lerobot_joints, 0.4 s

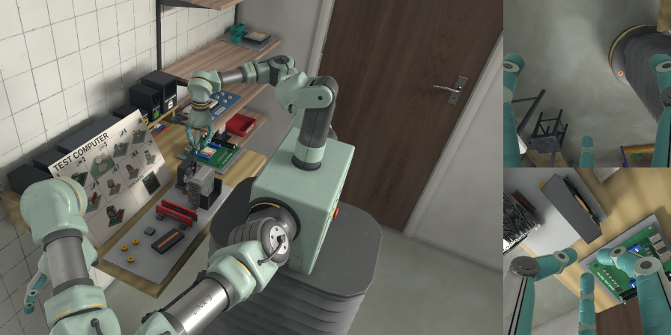R joints 107 57 -113 103 -111 95 -96, 476 -338 159, -1 2 -100, 35 -94 -2, 27, tips 0 -22 147, 18 11 146, -19 11 146. L joints 135 81 -110 119 -125 139 -86, 329 427 307, -1 0 -100, 30 -95 0, 142, tips 0 82 147, 71 -41 147, -71 -41 147. Torso joints 370. Base. Camera -89 765 1011, 24 -76 -60, -92 -38 12
{"right_j1.pos": 106.5, "right_j2.pos": 57.1, "right_j3.pos": -113.0, "right_j4.pos": 102.8, "right_j5.pos": -110.5, "right_j6.pos": 94.7, "right_j7.pos": -96.2, "right_grip.pos": 19, "right_thumb_x.pos": 0.0, "right_thumb_y.pos": -21.6, "right_thumb_z.pos": 147.0, "right_index_x.pos": 18.5, "right_index_y.pos": 11.1, "right_index_z.pos": 146.4, "right_middle_x.pos": -19.0, "right_middle_y.pos": 11.0, "right_middle_z.pos": 146.4, "left_j1.pos": 135.4, "left_j2.pos": 80.8, "left_j3.pos": -109.7, "left_j4.pos": 119.0, "left_j5.pos": -124.7, "left_j6.pos": 139.3, "left_j7.pos": -85.9, "left_grip.pos": 100, "left_thumb_x.pos": 0.0, "left_thumb_y.pos": 82.0, "left_thumb_z.pos": 146.6, "left_index_x.pos": 71.1, "left_index_y.pos": -41.1, "left_index_z.pos": 146.5, "left_middle_x.pos": -71.1, "left_middle_y.pos": -41.0, "left_middle_z.pos": 146.5, "t1.pos": 369.6, "forward.pos": 0.0, "left.pos": 0.0, "turn_left.pos": 0.0}

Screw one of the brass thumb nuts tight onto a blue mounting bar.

{"right_j1.pos": 101.3, "right_j2.pos": 46.1, "right_j3.pos": -110.3, "right_j4.pos": 109.3, "right_j5.pos": -112.5, "right_j6.pos": 91.1, "right_j7.pos": -88.0, "right_grip.pos": 19, "right_thumb_x.pos": 0.0, "right_thumb_y.pos": -20.8, "right_thumb_z.pos": 146.9, "right_index_x.pos": 18.1, "right_index_y.pos": 10.9, "right_index_z.pos": 146.2, "right_middle_x.pos": -19.0, "right_middle_y.pos": 11.2, "right_middle_z.pos": 146.4, "left_j1.pos": 135.4, "left_j2.pos": 80.8, "left_j3.pos": -109.7, "left_j4.pos": 119.0, "left_j5.pos": -124.6, "left_j6.pos": 139.3, "left_j7.pos": -85.9, "left_grip.pos": 100, "left_thumb_x.pos": 0.0, "left_thumb_y.pos": 82.0, "left_thumb_z.pos": 146.6, "left_index_x.pos": 71.1, "left_index_y.pos": -41.1, "left_index_z.pos": 146.5, "left_middle_x.pos": -71.1, "left_middle_y.pos": -41.0, "left_middle_z.pos": 146.5, "t1.pos": 369.6, "forward.pos": 0.2, "left.pos": 0.1, "turn_left.pos": 0.0}
